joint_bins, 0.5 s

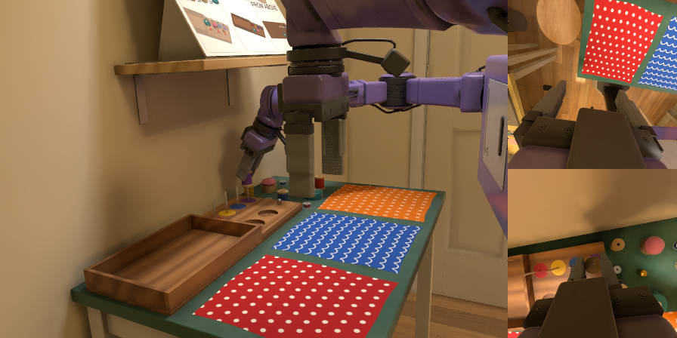R joints 89 46 90 91 -91 -87 84, 652 -233 96, 49 -9 -87, -16 -99 1, 29. L joints 157 66 49 128 -20 -116 83, 360 250 232, 0 0 -100, -17 -99 0, 94. Torso joints 646. Base. Camera 252 758 373, 34 -91 -24, -94 -34 -5

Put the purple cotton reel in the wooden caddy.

116 128 129 128 115 137 128 69 128 128 128 128 128 128 128 255 128 128 128 128
